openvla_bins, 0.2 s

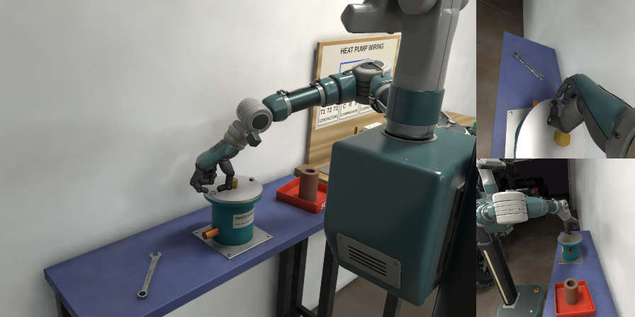R -64 87 1045, -1 93 37, -99 5 -14, 10, tips 17 29 106, 18 65 108, 6 43 73, -10 41 64, -22 40 58. Camera 1407, 2 -93 -38

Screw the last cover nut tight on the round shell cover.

127 128 128 129 80 109 26 128 128 128 128 128 128 128 128 128 128 128 128 128 128 128
